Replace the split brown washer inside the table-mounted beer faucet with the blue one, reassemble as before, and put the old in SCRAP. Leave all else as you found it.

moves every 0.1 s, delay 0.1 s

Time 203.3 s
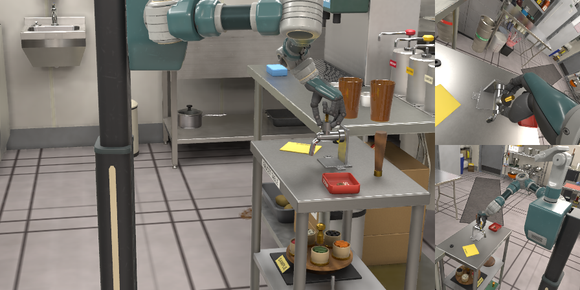C516 R579623736500600501596500473023t515527624i525565625m507565625r490540562l479540555e549541667

R500499501499556500500
R500499501499556500500t506532488i496484495r500501497l500501498e505516534
R500499501499556500500e503509534
R500499501499556500500e502501530
R501499500499556499500i496483494r500501498l500501498e501496527
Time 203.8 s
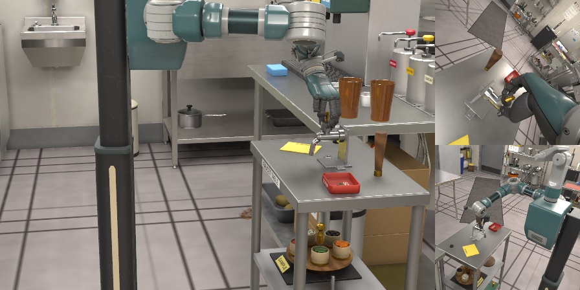C516 R579623736500600500530500405023t514527624i525565626m507565625r490541558l478541553e553548686

R501499500499556499500e500500520
R501498500500557499500
R501498500501557500500t507532488r499502499
R501499500501556500500
R501499500500556499500
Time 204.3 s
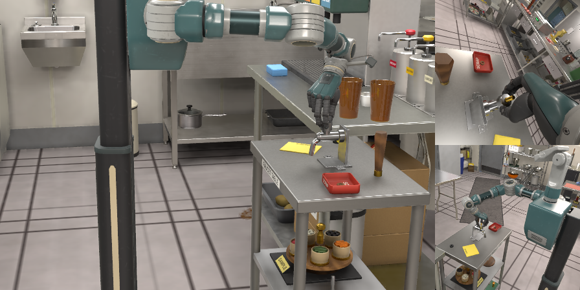C516 R579623736500600500428500430023t514527624i524565626m507565625r490542556l478542551e553552692

R501499500500557499500
R501499499500557499500
R501499499500557500500
R500499499501553500500
R500498499501535499500
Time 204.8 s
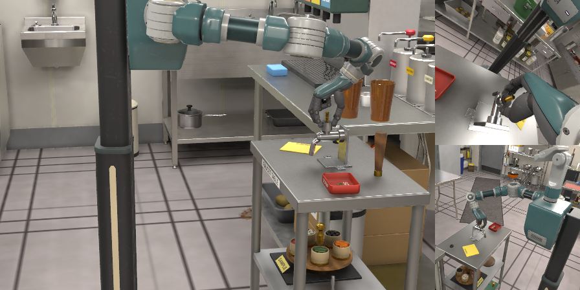C516 R579623736499600499402500522023t515527624i524565626m507565625r489543556l478542551e551556676

R500498500
Rt510531488
hold
hold
R500498500500501500500
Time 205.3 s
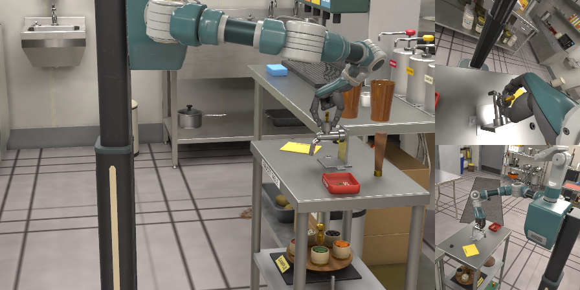C516 R580623736500600500409500541023t514527624i524565626m507565625r489543556l478542551e550556673

R500499500500506500500
R500499500500514500500
R499499500500520499500
R499499500500522499500e495496480
R499498500500523500500
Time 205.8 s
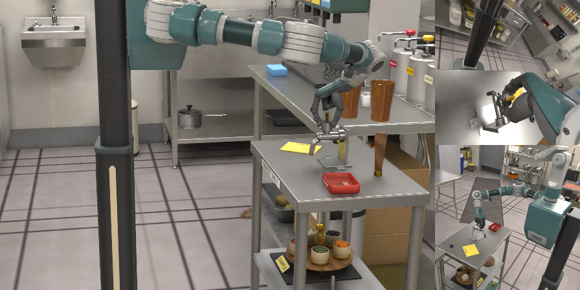C516 R580623736500600500417500555023t514527624i524565626m507565625r489543556l478542551e549557669

R499498500500523500500
R499499500500523500500t511532487m498484493
R499499500500523499500
R499499501500520499500t514531487
R499500501500495500500
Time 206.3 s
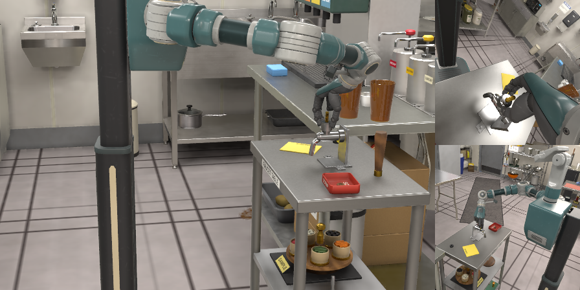C516 R579623736500600499447500585023t511528624i524565626m506566626r489543556l478542551e545555657

hold
hold
hold
hold
R498499501t507521493i498488496m500490496
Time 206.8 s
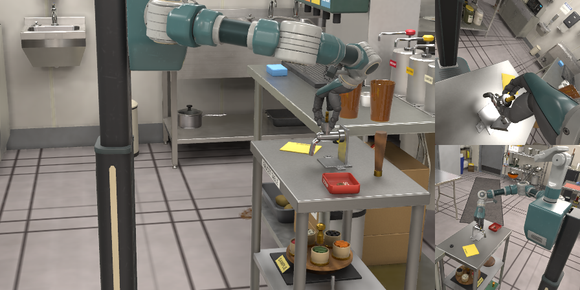C516 R580623736500600500440500580023t515527624i524565626m505565625r489543556l478542551e546555660

R498498501t502505499i500497499m500497499
Rt500499500i500501500m500501500
R499497500i500502500m500501500
R499497501500500500500t501499500i499502500m500502500
R499496501500499500500t501498500i500502500m500502500
R499491501500491500500t501494500i500507500m500506500r500499502l500499501
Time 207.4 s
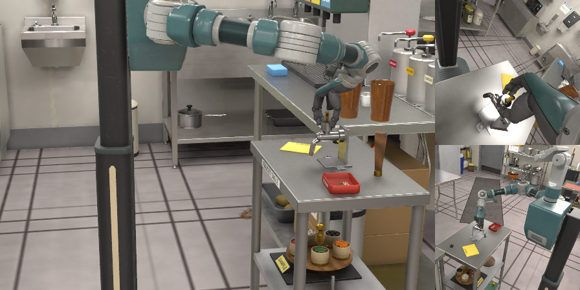C516 R579623736499600499440500580028t514525624i524567626m505568626r489543556l478542551e546555660

R499485501500481500500t501492500i500508500m501508500r501497503l501497503
R499480502500466500500t500495500m501506499r500499505l501498505
R499478502500453500500r500499504
R499478502500446500500r500501505
R500479503500443500500r500499505l500501503
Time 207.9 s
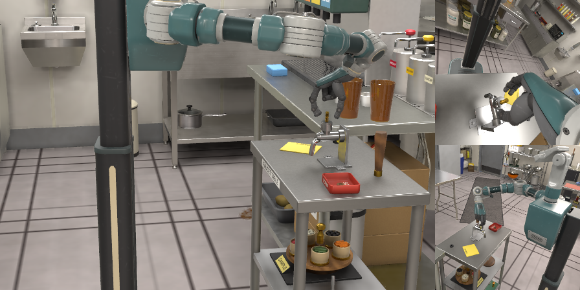C516 R579615736500600500411500546043t515518624i524576626m506575625r490541560l479539555e550552670

R502483510499442500500
R504489518499442500500r500499503l500500502
R506495528499442500500l500500501e497477563
R508499534499442500500l500500501e493483560
R509501537499442499500l501500501e492498552
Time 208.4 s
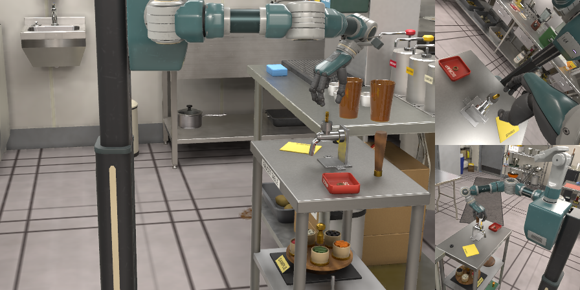C516 R582608744500600500420500439043t515518624i524576626m506576625r490540566l478540558e553543703

R509503536500443500500e493509539
R509503536500443500500e493509527
R509503536500442500500l500499501e495509518
R509503537500442500500e497509509
R509502537501442500500
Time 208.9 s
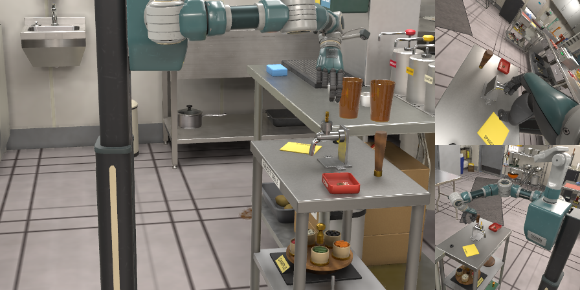C516 R588609761500600500500500400043t515518624i524576626m506576625r490540566l479540559e551546715

R509503537501442500500
R509504536501443499500
R508508536501449499500
R508513534501458500500
R507520529501473500500
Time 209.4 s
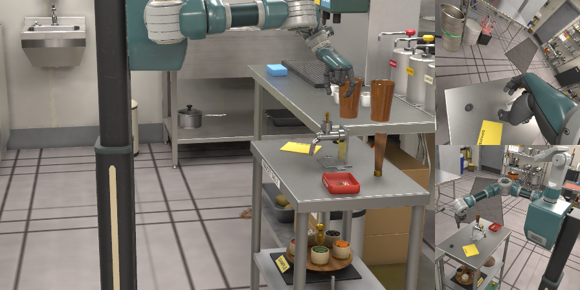C516 R595612781500600499588500452043t515518624i524576626m506576625r490540566l479539560e551544716

R506527524502487500500
R503533517
R501536510501499499500e492573503
R499536504e490577496
R500539497
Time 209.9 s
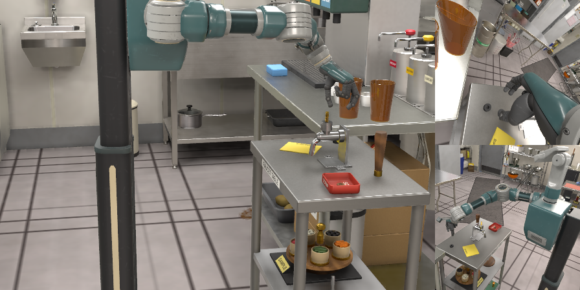C516 R597627791500600499595500470043t515518624i524576626m506576625r490540566l479539560e547567720

R501534499
R498532500501500500500
R498524500
R499516500
R499509500
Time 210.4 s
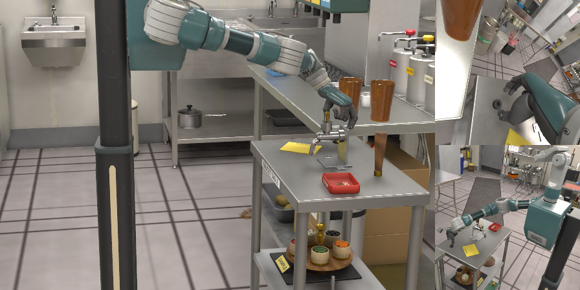C516 R598642790500600500595500469043t515518624i524576626m506576625r490540566l479539560e545574721

hold
hold
R499500499
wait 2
R498506499
R497513499
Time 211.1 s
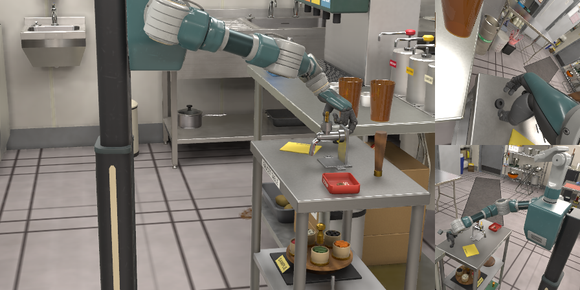C516 R598645790500600500595500469043t515518624i524576626m506576625r490540566l479539560e544576722

R497516499
R498513500
R499507500
hold
R499500500
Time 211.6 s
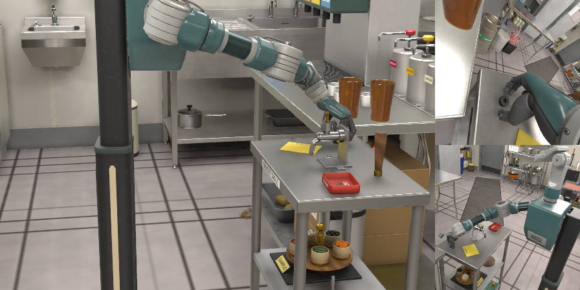C516 R597651790500600500595500469043t515518624i524576626m506576625r490540566l479539560e542578723

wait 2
Rt500502500i500496499m500498500
Rt500508500i500490499m500492500
Rt500511501i500487500m500489501
Rt500511500i500489500m500489500
Rt500506500i500496500m500495500
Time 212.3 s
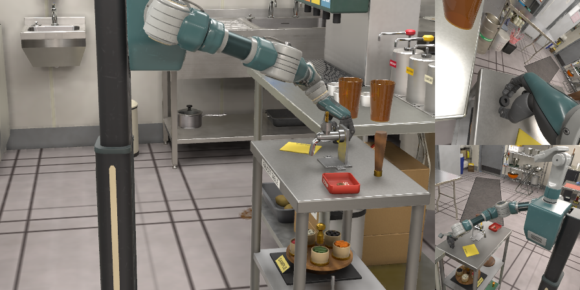C516 R597651790500600500595500469026t515526625i524565625m506567625r490540566l479539560e542578723

Rt500500499
Rt501505498i499497499m500498499r500500499l500500499
Rt501511497i499494498m500495498r500500497l501500497
R499498499t501515496i499492498m500494497
R499492499m500494498r500500497l501501497
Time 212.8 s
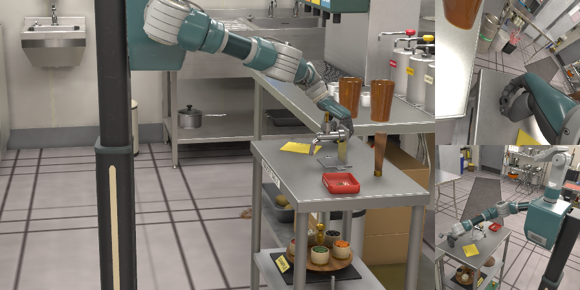C516 R597651790500600500595500469019t515529624i524563625m506564625r490540564l479539558e542578723

R499485500r500500497l501501497
R499473500t502513497r500500497
R499462499500499500500t502508499i499495499m500496499r500500497l500500498
R499452499500495500500t502508498r500500497l500500498e512480486
R499447499500491500500l500500498
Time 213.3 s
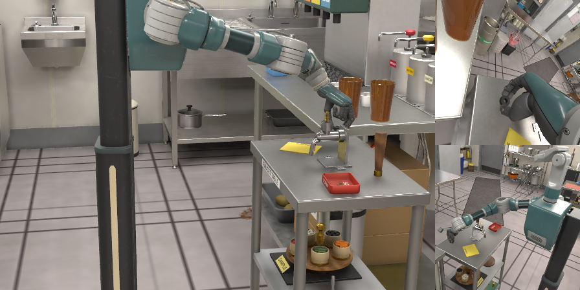C516 R597639790500600500595500470019t515529624i524562625m506564625r490540560l479540554e545573720

R499444496500486500500r500501497l500501498
R497445491499482500500
R493452479500477500500t502511497i499494498m500495498l500501499
R489462466500473500500t502512497i498493498m500494498r500501499l500501499
R487476454500471501500t502513497
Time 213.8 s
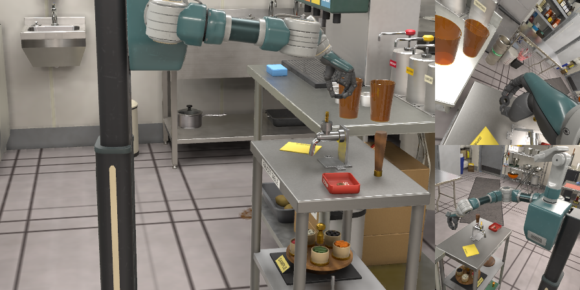C516 R595610782501600500600499507019t515529624i524562625m507564625r490541557l478541552e553557698

R484488448500471501500r499501499
R483497445500473501500r499501499e491502423
R483500445500475501500m499494497r499502499e485502428
R483502446500479501500
R484501447500483500500
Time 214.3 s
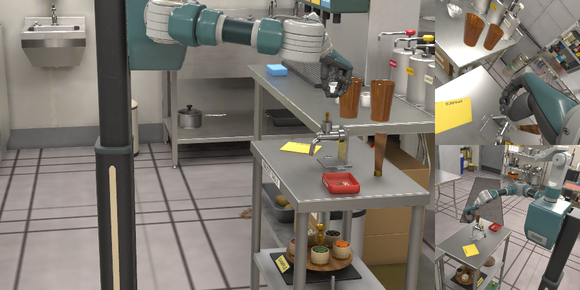C516 R586607754501600500586499550019t515529624i523562626m506563625r490543556l478542551e546555661

R485500451500489501500
R487501458500494501500
R491505474500497501500
R495510488t501508498i500495498m500497499
R498509497
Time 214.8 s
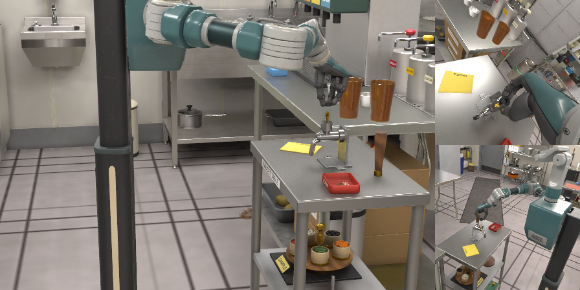C516 R579609736500600501580500560019t515529624i523562626m506563625r490543556l478542551e535555642

hold
hold
hold
hold
R499500501
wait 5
R498499502
hold
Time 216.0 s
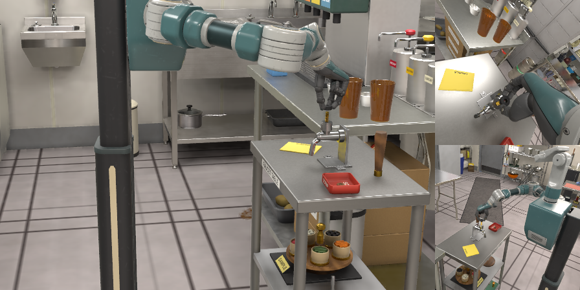C516 R579610736500600500580500560019t515529624i524562625m506563625r490543556l478542551e535555642

hold
hold
R499500501500500499500
R499501501
R498503501
R498504501
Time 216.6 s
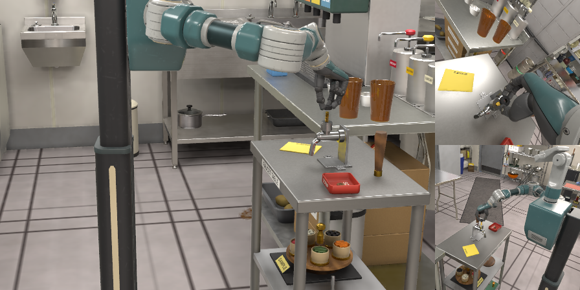C516 R579610736501600500580499560019t515529624i524562625m506563625r490543556l478542551e535556642

R499505501
R499506501
R499506501
R499505501
R499505501
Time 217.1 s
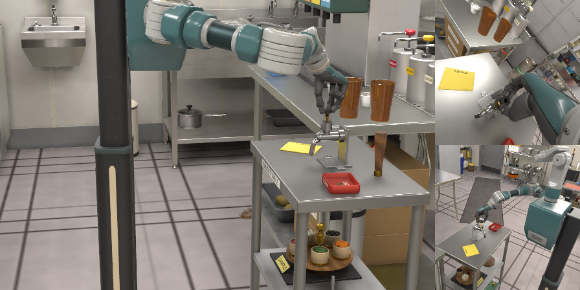C516 R579613736501600500580499560019t515529624i524562625m506563625r490543556l478542551e535557642

R498506501
R498506501
R499506502
R499506502
R499505501
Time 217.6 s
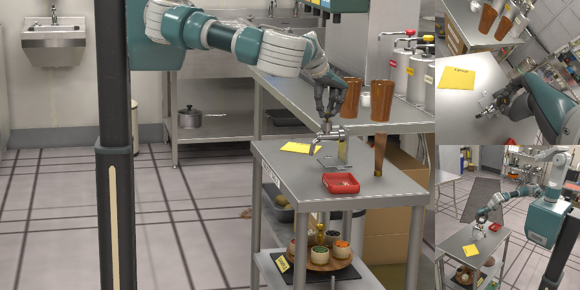C516 R579617736501600500580499560019t515529624i524562625m506563625r490543556l478542551e535559643

R498504501
R498504501
hold
R499499501t502512497i498494498m501496499
R499499501500500500500i498493498
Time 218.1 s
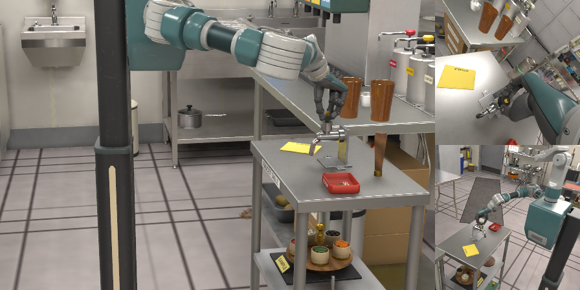C516 R579618736501600501580499560019t514529624i524562625m506563625r490543556l478542551e535560643

hold
Rm500495498
hold
hold
R498500502500506500500t502510498i499494499m500496499
R498500502500513500500
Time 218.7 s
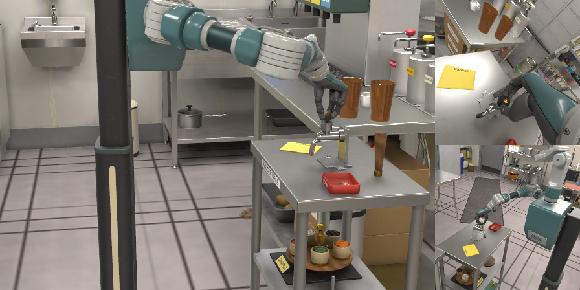C516 R579618736501600501580499559019t514529624i523562625m507563625r490543556l478542551e535559643

R498501502500522500500t503511497i499494498
R499501501500531500500t504513497m499495498
R499501501499542500500t504513496i499493498
R499501501499552500500i499493498m500494498
R499501502499557499500e521509549
